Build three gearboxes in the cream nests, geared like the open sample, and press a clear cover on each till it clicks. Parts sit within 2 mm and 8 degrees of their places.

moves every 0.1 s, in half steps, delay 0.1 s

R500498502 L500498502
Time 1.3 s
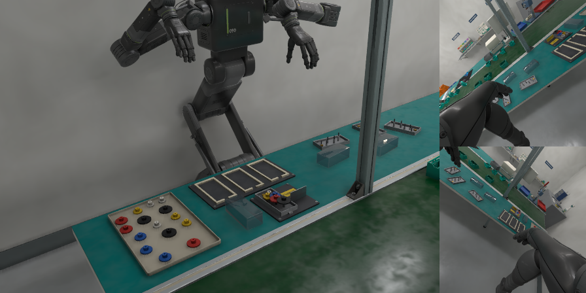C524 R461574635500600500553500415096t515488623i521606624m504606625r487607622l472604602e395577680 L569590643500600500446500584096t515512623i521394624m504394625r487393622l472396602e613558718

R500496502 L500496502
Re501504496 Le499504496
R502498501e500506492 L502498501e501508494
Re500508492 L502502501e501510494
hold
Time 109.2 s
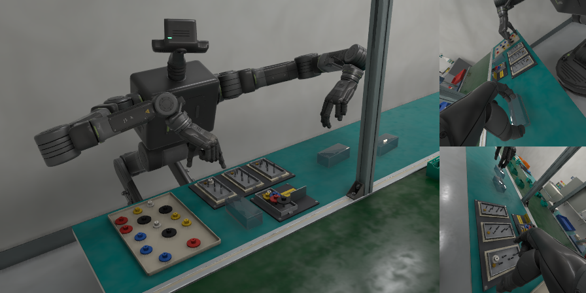C524 R482632523500600500599500484062t516494625i515597626m507543574r490541565l479539560e386597496 L588623574499600500573501568059t515490625i524416625m506416625r490460566l479461560e580597655

R468502461500494500500i500495499
R467502459498494500500t500501499i500495499l500500501
R469504458500494500500t499503499i500496498
R470504460500494500500t499507500i499494499
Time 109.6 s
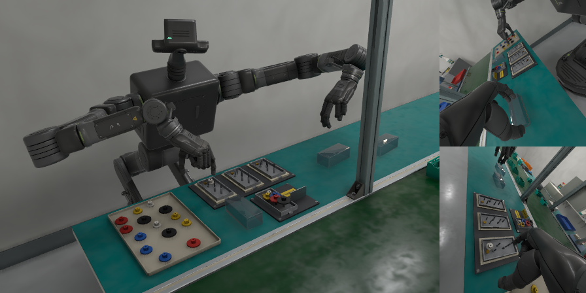C524 R475633514500600500599500488053t516499624i515590626m507543574r490541566l479539560e377599499 L588623574499600500573501568059t515490625i524416625m506416625r490460566l479461560e580597655

R468504461500494500500i500498499
R467504459t500507500i500495500
R470502460500496500500i500495500
R470504460500494500500t500507500i500494500
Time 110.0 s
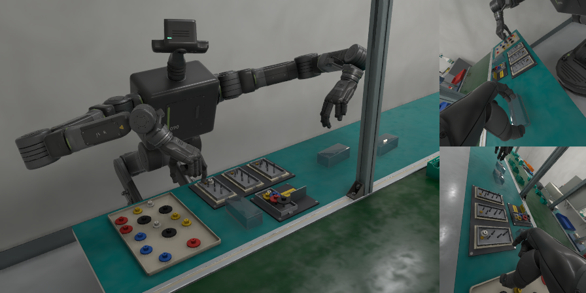C524 R469634506500600500600500492043t515507624i515586625m507543575r490541566l479539560e369602503 L588623574499600500573501568059t515490625i524416625m506416625r490460566l479461560e580597655

R470504460498494500500t500510500i500495500
R468502461498494500500t500507500i500493500
R468502461500494500500t500509500i500495500
R467502459500496500500t500509500i500493500
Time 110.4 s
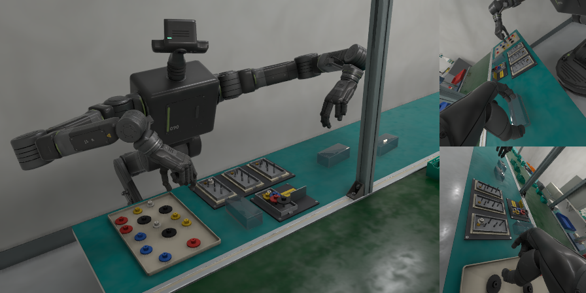C524 R463635497500600500600500496030t515516624i515578625m507543575r490541566l479539560e364603505 L588623574499600500573501568059t515490625i524416625m506416625r490460566l479461560e580597655

R470504460500496500500t500509500i500495500
R470504460500494500500t500504500i500493500e486496510
R470504460500494500500t500503500e491498506
R467504459498496500500t500503500i500495500e491502506
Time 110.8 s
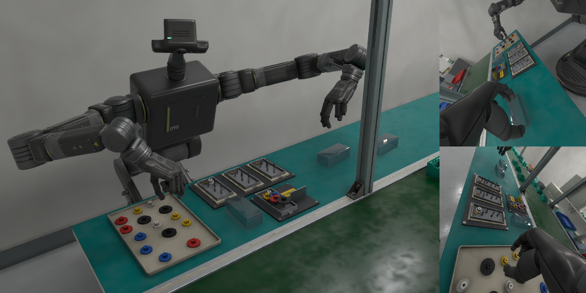C524 R457636488500600500600500500018t515524624i515571625m507543575r490541566l479539560e361604508 L588623574499600500573501568059t515490625i524416625m506416625r490460566l479461560e580597655

R467510457500496500500t500504500i500495500e491506506
R467514457t500504500i500495500
R473516465t500501500i500499500
R480514478t500505499i500495499m500500499r500500499l500500499
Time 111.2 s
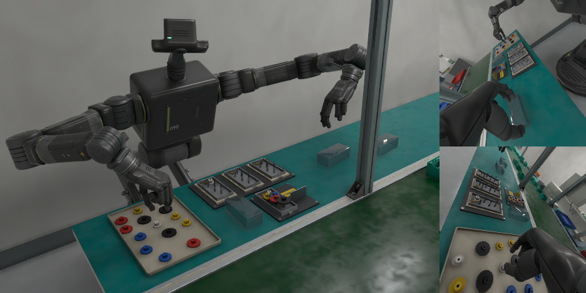C524 R451639479500600500600500502012t515528624i515566625m507543575r490541566l479539560e358605509 L588623574499600500573501568059t515490625i524416625m506416625r490460566l479461560e580597655

R491508490t500501500i500498500m499500500r500499500l501500500
Rt500502499i500497499
R500500500t501506499i501494499m500500498r500500498l500500498
Rt500501500i500499500m500501500r499500500l499500500
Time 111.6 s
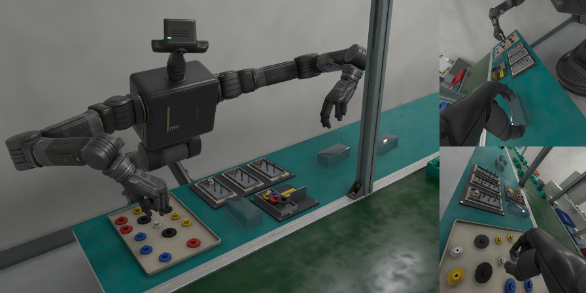C524 R449641477500600500600500502008t515530624i515563625m506543574r490540566l479539559e358605510 L588623574499600500573501568059t515490625i524416625m506416625r490460566l479461560e580597655

Rt500503499i500496499m500500499r500500499l500500499
Rt499497501i499503501m500500501r500500501l500500501
R499498502
R499506504m500500501
R497518505
R497528503i500501500
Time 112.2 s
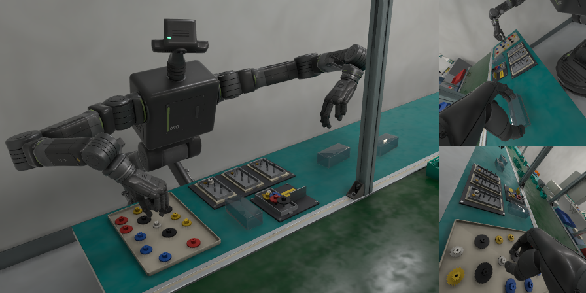C524 R449642477500600500600500502008t515531624i515562625m506544574r490540566l478539559e358606510 L588623574499600500573501568059t515490625i524416625m506416625r490460566l479461560e580597655

R497530503
R497522503
R499514502
R498504500
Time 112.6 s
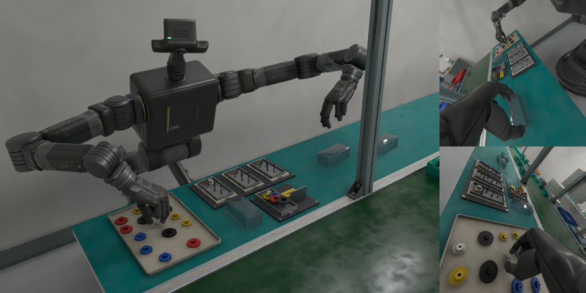C524 R449648477500600500600500502008t515530624i515563625m506544574r490540566l478539559e357607511 L588623574499600500573501568059t515490625i524416625m506416625r490460566l479461560e580597655

hold
hold
Rt500503500i500497500
Rt500505500i500495500
Rt500505500
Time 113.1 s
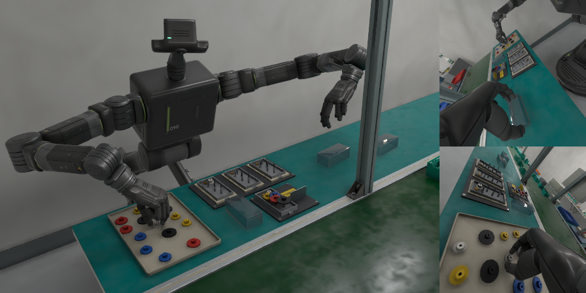C524 R449648477500600500600500502008t515531624i515563625m506544574r490540566l478539559e357607511 L588623574499600500573501568059t515490625i524416625m506416625r490460566l479461560e580597655

Rt500505500i500495500
Rt500505500i500495500
Rt500500499i501494500
Rt501504498i501496498m500500499
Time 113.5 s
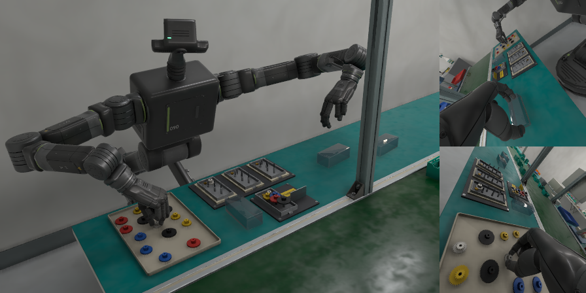C524 R449648477500600500600500502001t515535625i516558626m506544574r490540566l478539559e357607511 L588623574499600500573501568059t515490625i524416625m506416625r490460566l479461560e580597655

Rt501506498i501495498m500500497r500500497l501500498
Rt501509498i501495498
R500492502m500500497r500500497l501500497
R501484504m500500497r500500497
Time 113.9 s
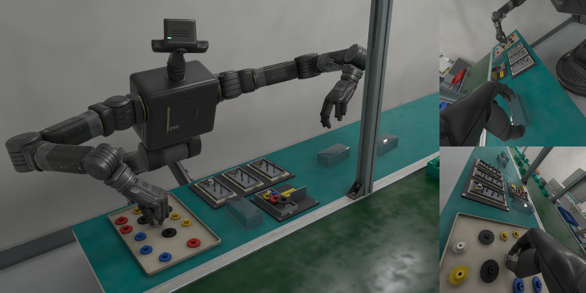C524 R449648477500600500600500502000t515536624i516557626m506544572r490540564l479539558e357607511 L588623574499600500573501568059t515490625i524416625m506416625r490460566l479461560e580597655

R512474514
R528468528t500505499i501493498m500500497r500501498l500501498
R552474551
R569486570
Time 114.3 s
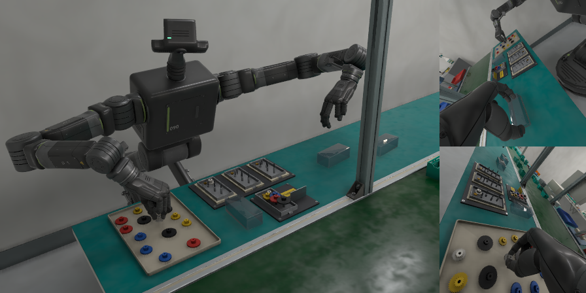C524 R451644480500600500600500502000t515536624i516557626m506544569r490540561l479540556e358606510 L588623574499600500573501568059t515490625i524416625m506416625r490460566l479461560e580597655

R577488578e544490471
R579480577e552484467
R576472576
R574470576
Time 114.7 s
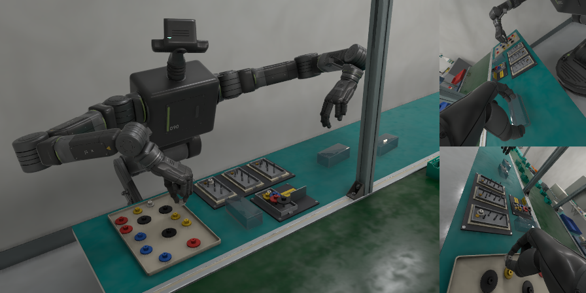C524 R467641495500600500600500502000t515536625i516557626m506544568r490541561l479540555e367604504 L588623574499600500573501568059t515490625i524416625m506416625r490460566l479461560e580597655

R576474576
R576486576
R577494578e590480474
R577496580
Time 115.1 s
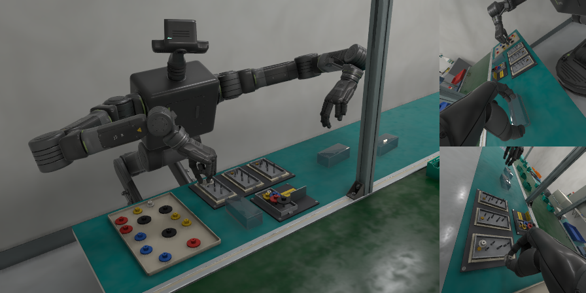C524 R483636511500600500600500502000t515536625i516557626m506544568r490541561l479540555e383601497 L588623574499600500573501568059t515490625i524416625m506416625r490460566l479461560e580597655

R577496578
R577500578
R579498577e613482497
R579498577e613480505
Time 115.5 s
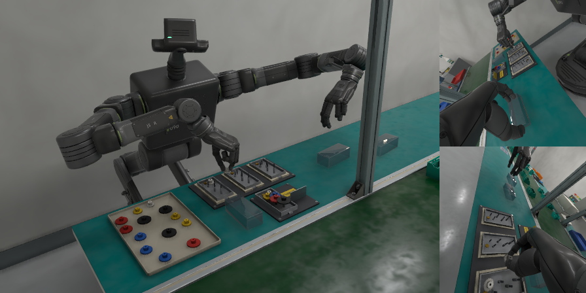C524 R499636528499600500600501502000t515536625i516557626m506544568r490541561l479540555e404598494 L588623574499600500573501568059t515490625i524416625m506416625r490460566l479461560e580597656

R577498578e611482514
R574498576
R569506572t501507498r499501499
R560514561
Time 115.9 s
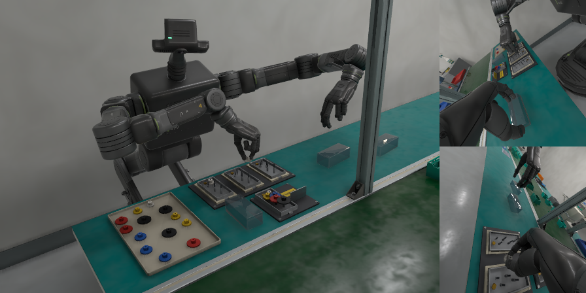C524 R516636544499600500600501502000t515536625i516557626m506544568r490541561l479540555e428594497 L588623574499600500573501568059t515490625i524416625m506416625r490460566l479461560e580597655

R539520540
R520522524
R506514509
R500506502
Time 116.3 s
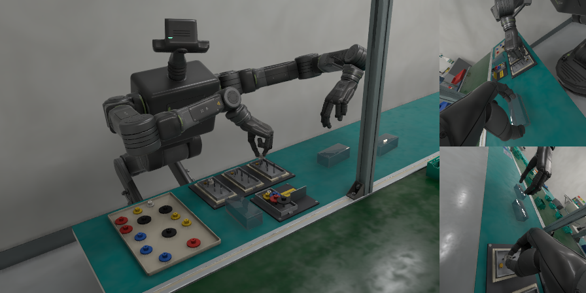C524 R525641554499600500600501502000t515536625i516557626m506544568r490541560l479540554e441595501 L588623574499600500573501568059t515490625i524416625m506416625r490460566l479461560e580597655

hold
hold
hold
hold
R496500501
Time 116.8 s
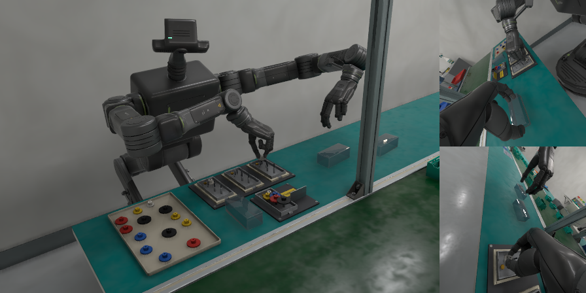C524 R526642554500600500600500502000t515536625i516557626m506544568r490541560l479540554e441596501 L588623574499600500573501568059t515490625i524416625m506416625r490460566l479461560e580597655

hold
R498500500
hold
hold
R498498500
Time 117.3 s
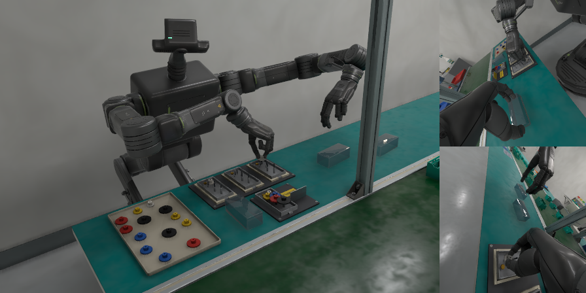C524 R526642554500600500600500502000t515536625i516557626m506544568r490541560l479540554e441596501 L588623574499600500573501568059t515490625i524416625m506416625r490460566l479461560e580597655

R500500498
R500504498
R498510499
R496516501
R496518501t501505499i500496499
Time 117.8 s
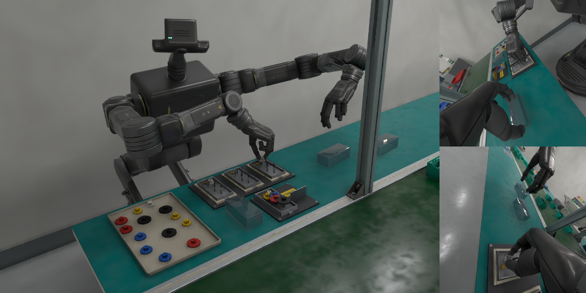C524 R526643554500600500600500502000t515536625i516557626m506544568r490541560l479540554e441597501 L588623574499600500573501568059t515490625i524416625m506416625r490460566l479461560e580597655

R498510500t500502500i500498500
Rt500499500i500501500
Rt500499500
Rt500498499i500502499
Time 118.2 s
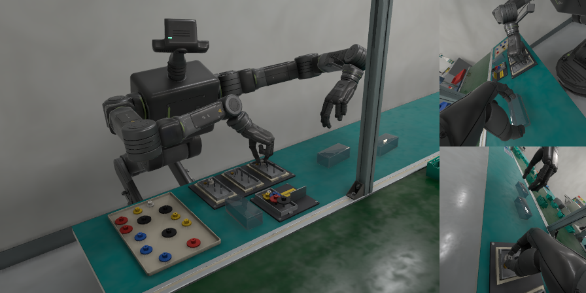C524 R526646554500600500600500502001t515535625i516558626m506544568r490541560l479540554e441599501 L588623574499600500573501568059t515490625i524416625m506416625r490460566l479461560e580597655

Rt500497500i500503500
Rt500494500i499506500m500500501r500500501l500500501
Rt500496500i499505500m500499503r500500502l500500502
Rt500496500m500500505r500500503
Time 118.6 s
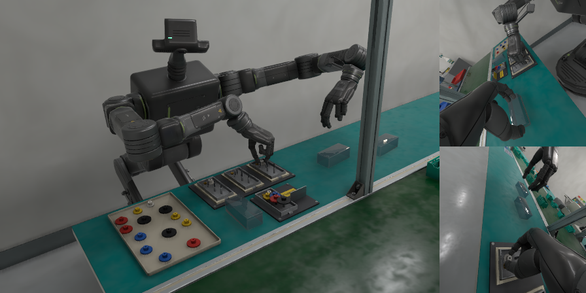C524 R526646554500600500600500502005t515532625i516561626m506544568r490541560l479540554e441599501 L588623574499600500573501568059t515490625i524416625m506416625r490460566l479461560e580597655

Rt500500499m500500505r500500503
Rt500501500m500500502l500500502
R498496500m500500502r500500502
Rr500500502
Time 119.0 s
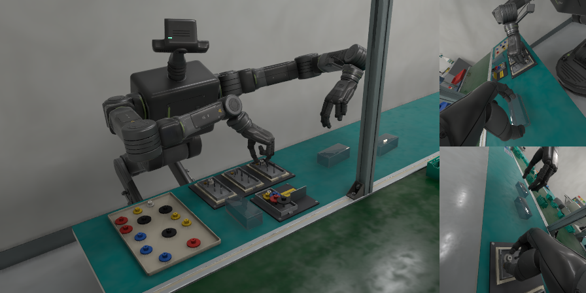C524 R526646554500600500600500502008t515530624i515563625m506543573r490541563l478540557e441599501 L588623574499600500573501568059t515490625i524416625m506416625r490460566l479461560e580597655

R498494500l500500501
R498492500r500499501
R498484500r500499501l501499501
R496474499e498482500
